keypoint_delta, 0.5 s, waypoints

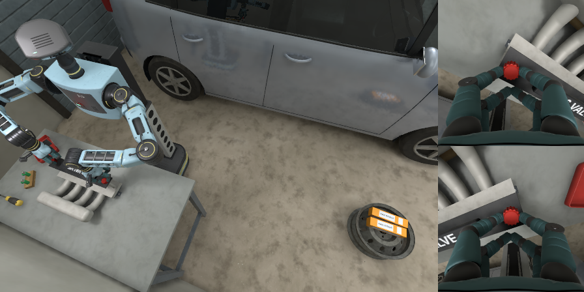R -927 976 477, 0 100 -1, -75 1 66, 20, tips 18 -17 131, 19 19 131, -19 5 126, -19 -6 127. L -634 977 366, 0 100 0, -98 0 -19, 20, tips 18 18 131, 19 -18 131, -19 -5 126, -19 6 126. Base. Camera 1950, -6 88 47, 100 6 0

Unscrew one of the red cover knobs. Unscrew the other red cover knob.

R476500502492500539509499458t500516494i500477489m500490495r500511495 L484499483538500482463500519t500484493i500523489m500510494r500491496 B500500500
